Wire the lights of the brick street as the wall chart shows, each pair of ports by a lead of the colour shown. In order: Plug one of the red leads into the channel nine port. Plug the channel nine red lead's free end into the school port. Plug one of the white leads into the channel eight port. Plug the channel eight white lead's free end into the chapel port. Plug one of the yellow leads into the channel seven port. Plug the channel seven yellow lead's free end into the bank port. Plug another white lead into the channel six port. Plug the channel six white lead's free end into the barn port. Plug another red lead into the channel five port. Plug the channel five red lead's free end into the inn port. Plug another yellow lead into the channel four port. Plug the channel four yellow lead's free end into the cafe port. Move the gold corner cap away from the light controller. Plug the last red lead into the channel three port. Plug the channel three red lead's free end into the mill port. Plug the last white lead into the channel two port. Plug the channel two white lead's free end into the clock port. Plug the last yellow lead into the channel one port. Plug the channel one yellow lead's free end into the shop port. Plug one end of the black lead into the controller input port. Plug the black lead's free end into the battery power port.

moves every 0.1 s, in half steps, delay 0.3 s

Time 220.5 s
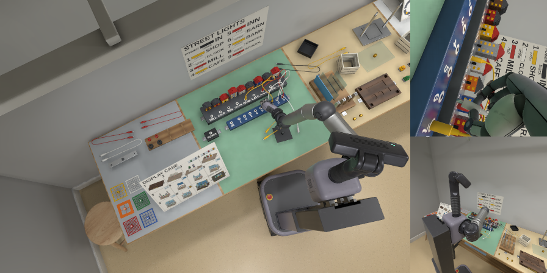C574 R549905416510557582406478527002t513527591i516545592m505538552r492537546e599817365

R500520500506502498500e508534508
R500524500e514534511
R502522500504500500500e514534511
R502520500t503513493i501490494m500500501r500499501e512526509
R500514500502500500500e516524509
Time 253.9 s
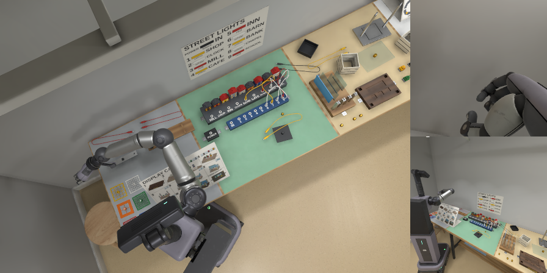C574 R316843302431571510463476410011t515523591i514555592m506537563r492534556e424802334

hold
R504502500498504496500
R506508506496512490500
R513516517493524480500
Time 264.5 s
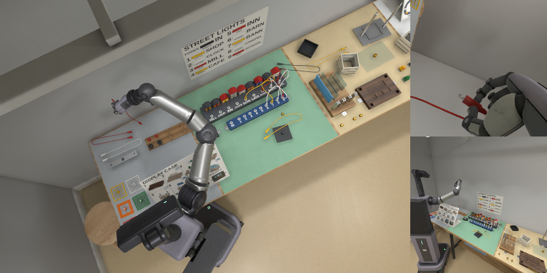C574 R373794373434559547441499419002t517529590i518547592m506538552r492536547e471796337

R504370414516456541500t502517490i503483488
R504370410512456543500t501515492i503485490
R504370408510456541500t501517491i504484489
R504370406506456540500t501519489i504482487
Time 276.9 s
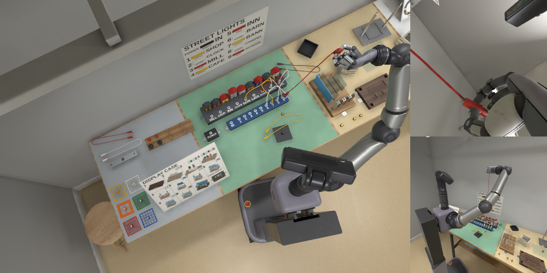C574 R583725384419493558442500419001t514528591i517546592m506538553r492536547e639780331

R500512496500498498500
R504528492498496496500
R515558487494490494500
R525584479492486490500
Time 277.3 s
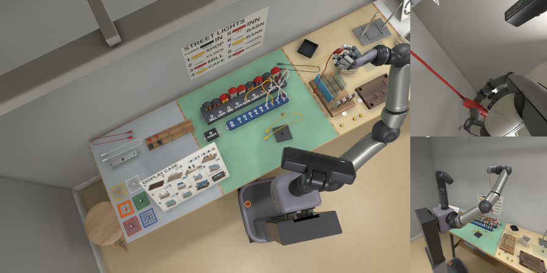C574 R583725384419493558442500419001t514528591i517546592m506538553r492536547e639780331

R535612474491480486500
R541632470489478481500t502513493i501488493
R546642466487480477500t502515492i501486491
R548646464487482473500t503517490i502484489
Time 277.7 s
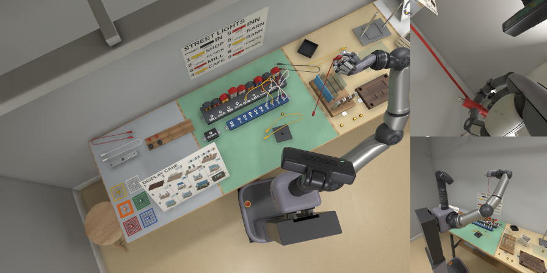C574 R586735382416498554446500416001t514528591i517546592m506538553r492536547e645785330

R550644462485486469500t504519489i504483488
R552644462484490467500t504521487i504481486
R548642466482494463500t504522486i504480485
R544640468480500459500
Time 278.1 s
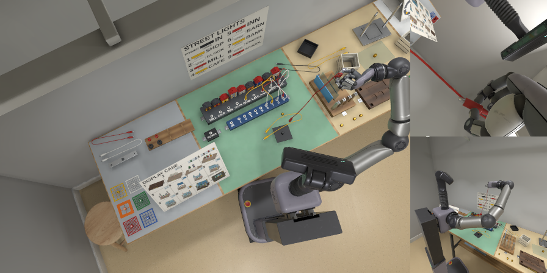C574 R594759377411512544456500410001t514528590i516546591m506538553r492536547e655797326

R535636474478506455500
R527634481478512455500
R516632493476520457500
R506630508476526461500
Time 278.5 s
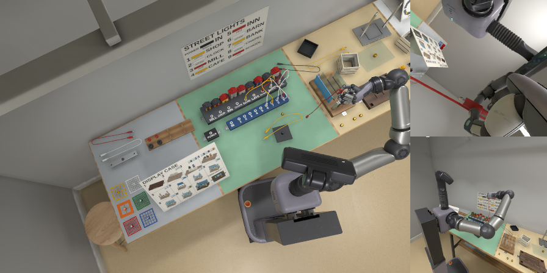C574 R601780372414531540458500409000t514529591i516546592m506538553r492536547e662809320

R493628528477532469500
R482624543479536475500
R475622555481540483500
R471620563483544487500
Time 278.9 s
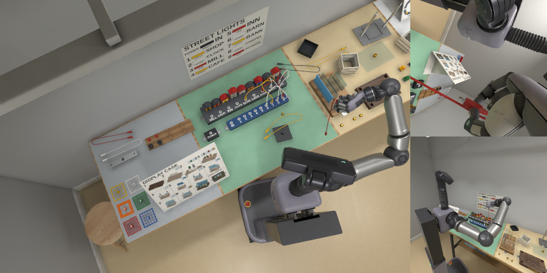C574 R606806371431558543447499415000t514529591i516546592m506538553r492536547e665818316

R469618569484546493500
R467616573488550499500
R464614576492552504500
R460612578496554506500
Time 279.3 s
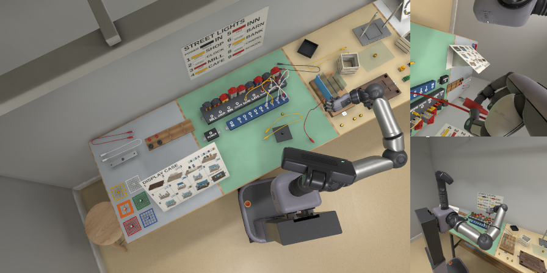C574 R603827380448569549429497429000t514529591i516546592m506538553r492536547e666823314

R455608574498554508500
R445604570500554510500
R427598559502554510500
R414590548506552510500
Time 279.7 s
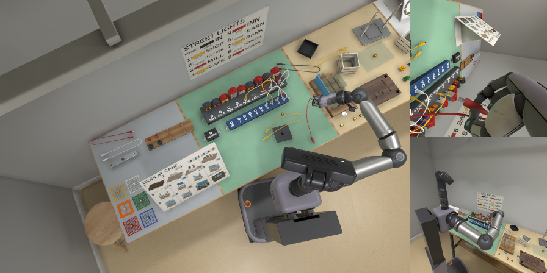C574 R597846393462572558412492453000t514529591i516546592m506538553r492536547e666824315

R412574534508544508500
R415558522508534508500
R421546512506526508500
R425542513508524508500e389362601
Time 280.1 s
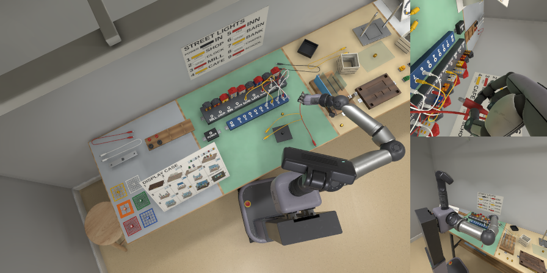C574 R588861402476571567403488478000t514529591i516546592m506538553r492536547e663821321

R417552518510526506500
R403568526510530504500
R391582529512530505500
R387590527512526505500
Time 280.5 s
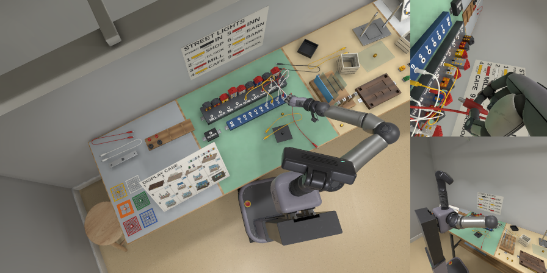C574 R573871406485567573402483496000t513529591i516546592m506538553r492536547e652804335

R397590521512518505500
R411586514510514502500e395580559
R432580507510508502500
R446576503508506500500
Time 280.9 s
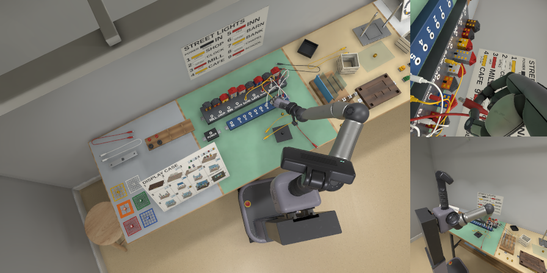C574 R556884411496563578403480510000t513529591i516546592m506538553r492536547e624798355

R460570502508504500500
R468560501t503520487i504482486
R476544499504502498500t502518489i503484488
R484530499504500498500t502513492i503488492m500501499r500501499
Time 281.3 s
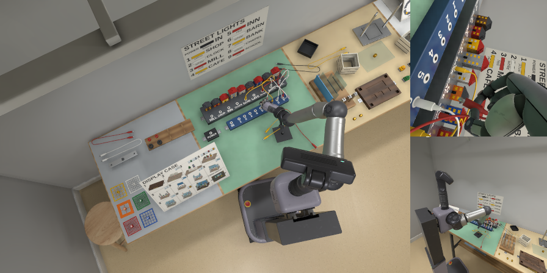C574 R546898412499559581403479514000t513529591i516546592m506538553r492536547e608811363

Rt502510494i502490494
R496506498
Rt502511494
hold
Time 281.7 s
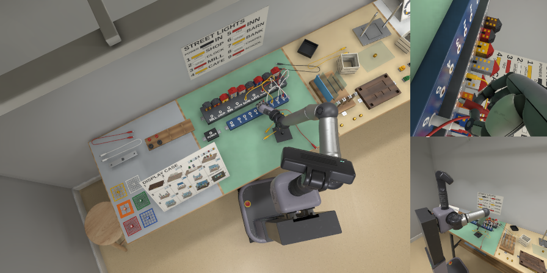C574 R542905413500557582403479515001t512528591i516546592m506538552r492537546e602819365

hold
hold
hold
R496506500502500502500
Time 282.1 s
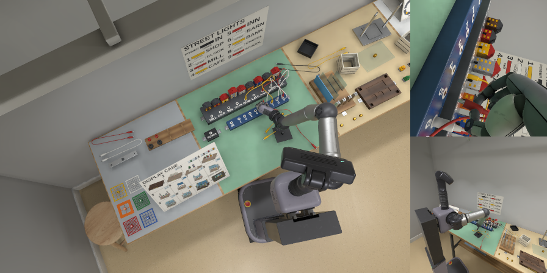C574 R542906413500556583403479514002t513528590i516545592m506539552r492537546e601820365

R494512500
R492520500504502502500
R492524500
R494524500
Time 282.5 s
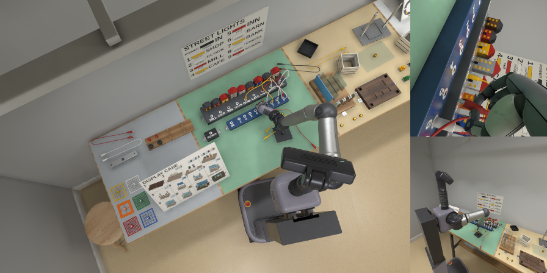C574 R542906413500556583403479514002t513528590i516545592m506539552r492537546e601820365

R496518500502500500500
R498514498
R498508498
R498506498
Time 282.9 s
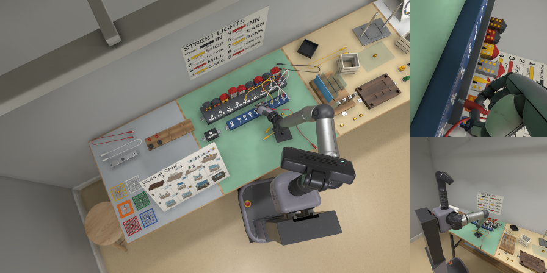C574 R540910413500555584404477515002t513528590i516545592m506539552r492537546e599824365

Rt502512494i502489493m500499501r500499501
Rt503515493i503487492
R500502498t504517491i503485490
Rt504518489i503484488
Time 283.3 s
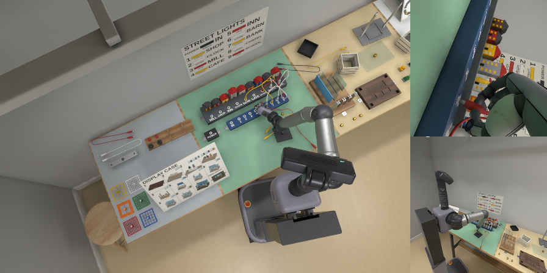C574 R540911413500554584404477514002t512528590i516546592m506538552r492537546e599826365

Rt505520488i504482486
R500502498t505522486i504481484
R500504496500500498500
R500506494
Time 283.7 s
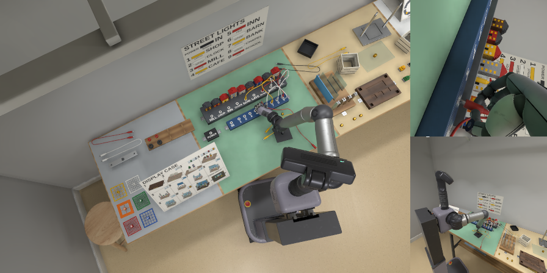C574 R540912413500554584404477514001t512528590i516546592m506538553r492536547e599826365

R500508492
R501510488
R501512486
R501514486
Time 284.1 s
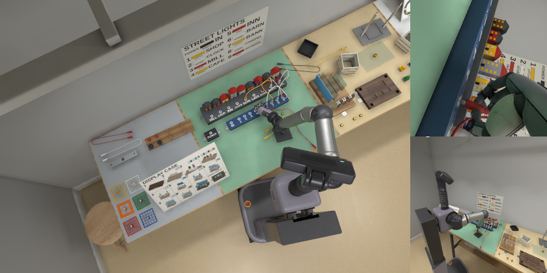C574 R540912413500554584404478514000t511529590i516546592m506538553r492536547e598826365

R502518490500500500500
R502520492500500502500
R504520494t509521486i505479484
R504520494498500502500
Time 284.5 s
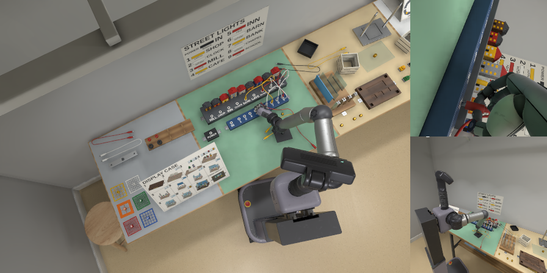C574 R540912412500554584404477514000t509530590i516546592m506538553r492536547e598827365

R506522496498500502500
R506522496
R504518498498498502500
R504518496
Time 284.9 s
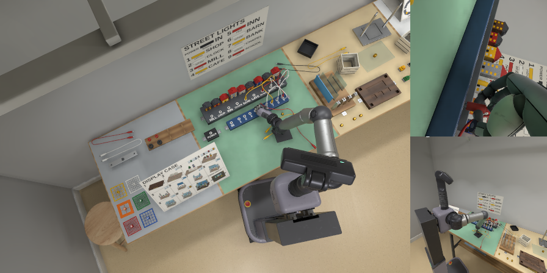C574 R540913412499553585404475514000t508530589i516546592m506538553r492536547e598829365

hold
hold
hold
R502508498
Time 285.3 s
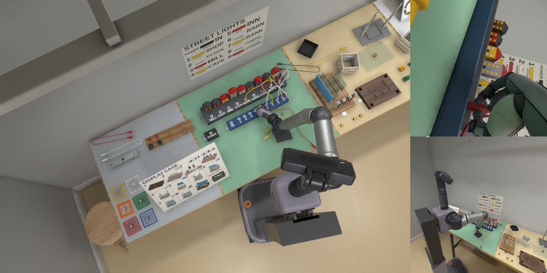C574 R540914412498554584404474514000t508530589i516546592m506538553r492536547e598829365

R500500498500500500500
R500496500
R500494498e506502500
R500494498
R498492498
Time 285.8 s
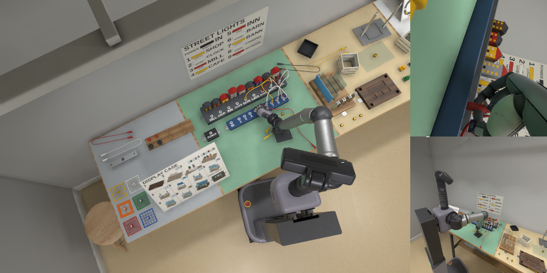C574 R540914412498554584404474514000t509530590i516546592m506538553r492536547e598829365

Rt507520487i504481486
Rt508522485i505479484
hold
hold
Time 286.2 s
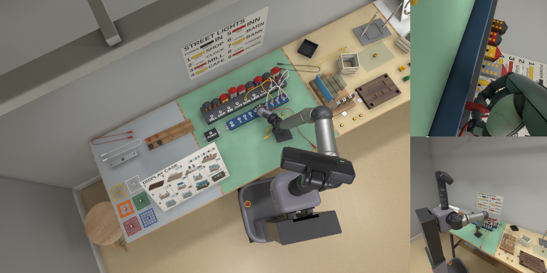C574 R540914412498554584405474515000t510529590i516546592m506538553r492536547e599829365

R500498498t504513494i502488493
Rt500501500i500499500
R500500496t500499500i500501500
R500500498t500498499i500503499
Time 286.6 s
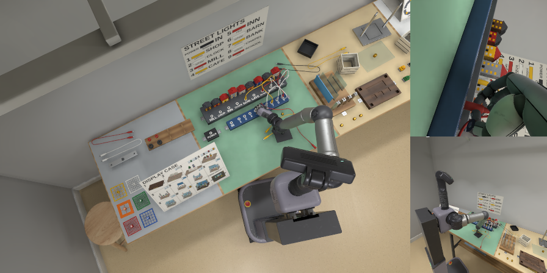C574 R540913412498554584405474515000t511529591i516545592m506538553r492536547e599829365

R498494496t500497499i500503499
R498486492498500500500t501493499i499509499m500499502r500499502
R497476482494498500500t503494500m500500505r500499504
R495466470490496502500t503498500m500500506r500499504
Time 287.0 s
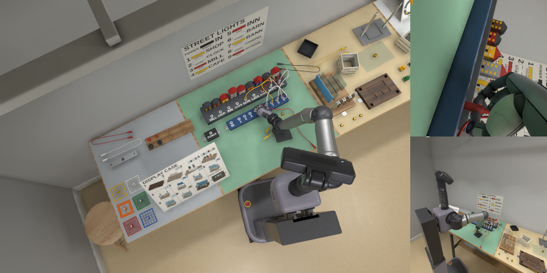C574 R540913412498554584405474514003t510527591i516547593m506538553r492536547e599829365

R492450456484494503500t503501500m500500505r500499505
R489434441478494505500t502502500m500500504r500499504
R487420433472492505500i500499500m500500503r500499504e535412488
R487416431470492505500e535414484
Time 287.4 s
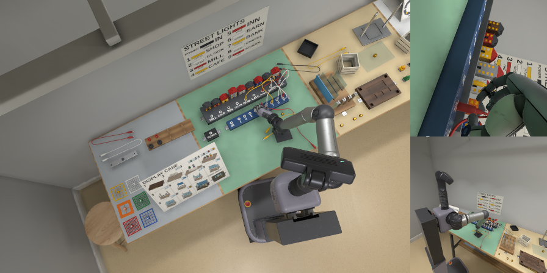C574 R540910410497556583404474514013t512521590i515556592m506537557r492535550e600825365

R491428444476494503500m499500502e535424482
R492446458482496503500
R495468476490496502500
hold
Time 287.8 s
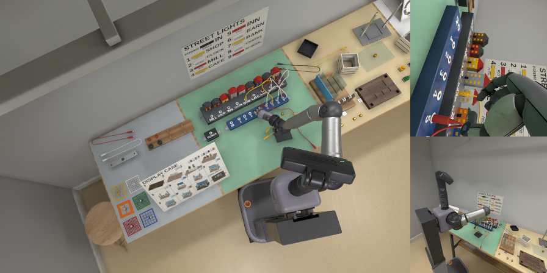C574 R538899399493567574405474514011t514523590i515556592m506537561r492534555e605812364

hold
hold
hold
R504502496496496500500
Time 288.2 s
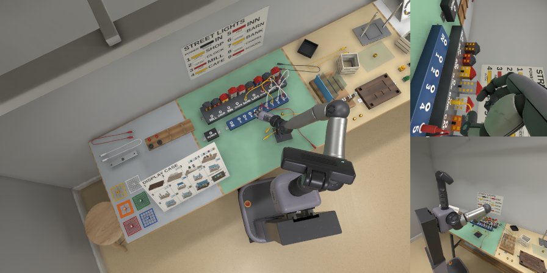C574 R537892394490573568405474514011t514523590i515555592m505537563r492534555e609805362

R514504491490492500500
R533510484482482497500
R549514474472472497500
R564520465462464494500
R572524459456458490500
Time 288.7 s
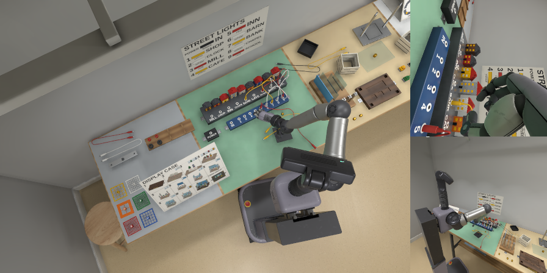C574 R538893394489574566404474513011t514523590i515555592m505537563r492534555e610805361

R578526458453456486500
R586530460453456482500e639618430
R594530464453458478500
R594528464451458478500
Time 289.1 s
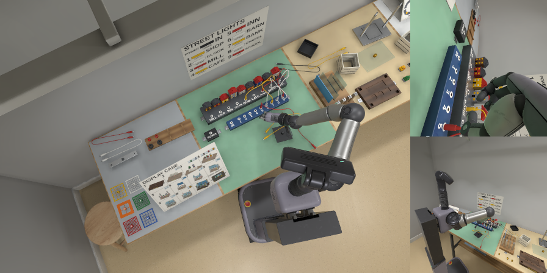C574 R547896388480585548403478499011t514523590i515555592m505537563r492534555e626807357

R586524460449458478500
R580524458449460476500
R578524458449460474500
R578526458449460472500
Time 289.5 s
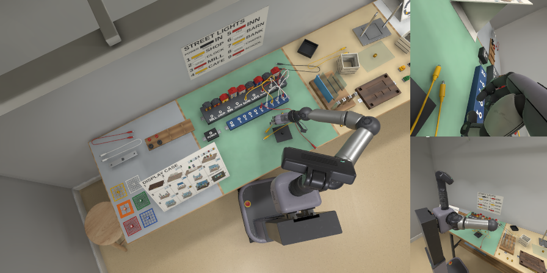C574 R561901381483597519403487480011t514523590i515555592m505537563r492534555e645823348

R578526458449462468500
R578526458452462466500
R580526456452464462500
R582528456456466462500
